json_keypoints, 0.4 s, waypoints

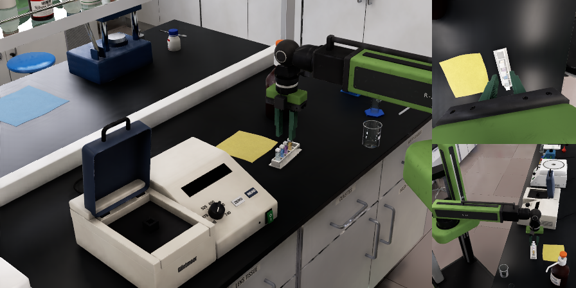R 508 382 886, 0 0 -100, -73 -69 0, 32. Camera -1068 906 1813, 85 -17 -50, -21 -98 -3
{"arm": {"points": [508.0, 382.1, 1005.6, 526.8, 399.7, 885.6, 489.3, 364.4, 885.6]}}

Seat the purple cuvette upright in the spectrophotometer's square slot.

{"arm": {"points": [508.8, 382.1, 969.3, 527.6, 399.7, 849.3, 490.1, 364.3, 849.3]}}
